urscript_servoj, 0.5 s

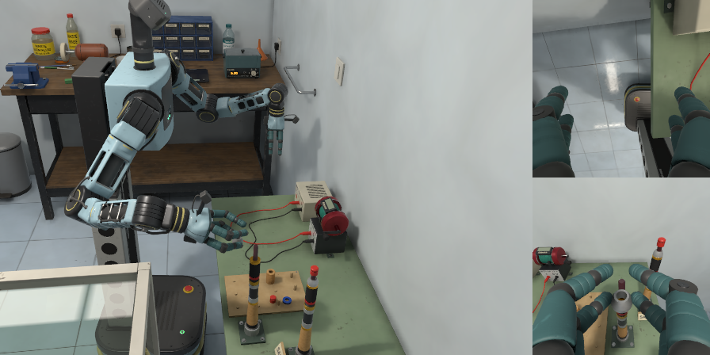R joints -35 27 69 116 96 -64 46, 359 -549 1098, 93 11 -34, 12 -99 -1, 16, tips 19 -16 131, 19 16 131, -19 19 131, -19 -18 132. L joints 31 24 -18 94 33 -115 110, 496 254 930, 0 0 -100, 0 -100 0, 112, tips 19 66 131, 19 -66 131, -19 -66 131, -19 66 131. Torso joints 761. Base. Camera 357 -1455 1810, 6 85 -52, 100 -4 5
servoj([-0.6194, 0.4725, 1.2125, 2.0277, 1.6839, -1.1104, 0.7981]) # right
rq_move(218) # right
set_thumb([0.019, -0.016, 0.131]) # right
set_index([0.019, 0.016, 0.131]) # right
set_middle([-0.019, 0.019, 0.131]) # right
set_ring([-0.019, -0.018, 0.132]) # right
servoj([0.5329, 0.4142, -0.3166, 1.6361, 0.5691, -2.0110, 1.9215]) # left
rq_move(0) # left
set_thumb([0.019, 0.066, 0.131]) # left
set_index([0.019, -0.066, 0.131]) # left
set_middle([-0.019, -0.066, 0.131]) # left
set_ring([-0.019, 0.066, 0.131]) # left
set_torso([0.761])
set_base([0.000, 0.000, 0.0000])

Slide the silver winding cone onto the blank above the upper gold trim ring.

servoj([-0.5596, 0.5506, 1.0831, 1.9894, 1.6005, -1.0220, 0.8529]) # right
rq_move(217) # right
set_middle([-0.019, -0.001, 0.125]) # right
set_ring([-0.019, 0.001, 0.124]) # right
servoj([0.5319, 0.4146, -0.3161, 1.6380, 0.5694, -2.0115, 1.9218]) # left
set_base([0.000, 0.000, 0.0001])
